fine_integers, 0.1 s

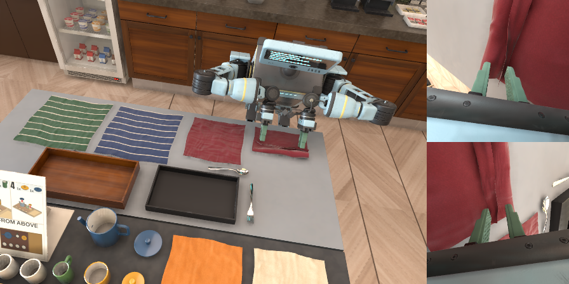R 490 -89 38, 60 0 -80, 80 0 60, 26. L 501 93 41, 60 0 -80, -80 1 -60, 26. Base. Camera 1478 -282 1010, -69 -2 -73, -12 99 9
48982,-8931,3806,18452,18529,6201,2618,50100,9345,4051,-18496,18587,-6084,2637,0,0,0

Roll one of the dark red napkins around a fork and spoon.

47914,-8901,4442,18756,18851,5755,2618,49028,9369,4683,-18757,18882,-5645,2637,6,0,0
